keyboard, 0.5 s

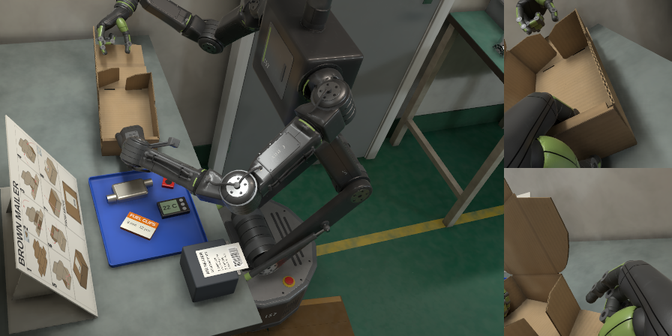R -199 1179 1478, 31 58 -76, -88 -13 -46, 37, tips 15 11 124, 15 82 126, 6 43 74, -10 40 66, -21 39 60. L -86 1292 1180, 8 96 27, 33 23 -92, 6, tips 14 -40 123, 21 -59 124, 4 -61 125, -13 -64 121, -28 -66 109. Base. Camera 2112, 14 73 66, 98 -19 0

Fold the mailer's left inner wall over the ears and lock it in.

R> a2 w2 i3 q2 j2 L> d3 f7 s13 x6 middle 0 1 -1
